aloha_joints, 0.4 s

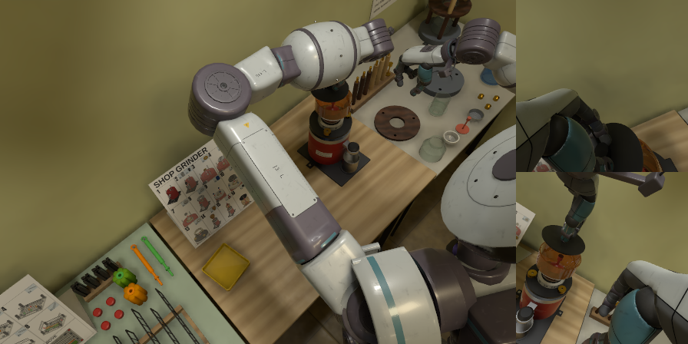R joints 98 57 -56 123 69 -80 36, 666 -173 369, 2 1 -100, 90 43 2, 15, tips 22 33 153, 23 83 155, 9 54 93. L joints 141 26 -109 105 76 -93 114, 745 47 372, 0 0 -100, -78 -63 0, 16, tips 22 -38 152, 33 -75 155, 9 -75 154. Torso joints 448. Base. Camera -42 380 1208, 53 -4 -85, -22 -97 -9
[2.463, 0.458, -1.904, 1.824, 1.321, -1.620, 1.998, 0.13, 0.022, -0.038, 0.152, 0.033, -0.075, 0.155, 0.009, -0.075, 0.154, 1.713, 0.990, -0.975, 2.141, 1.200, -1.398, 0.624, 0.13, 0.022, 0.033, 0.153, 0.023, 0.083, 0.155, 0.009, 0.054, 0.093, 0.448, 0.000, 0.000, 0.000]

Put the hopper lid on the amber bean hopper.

[2.442, 0.451, -1.899, 1.848, 1.289, -1.577, 1.976, 0.01, 0.023, -0.056, 0.147, 0.032, -0.066, 0.151, 0.009, -0.066, 0.150, 1.712, 0.991, -0.975, 2.142, 1.200, -1.397, 0.624, 0.13, 0.022, 0.033, 0.153, 0.023, 0.084, 0.155, 0.009, 0.055, 0.093, 0.448, 0.000, 0.000, 0.001]
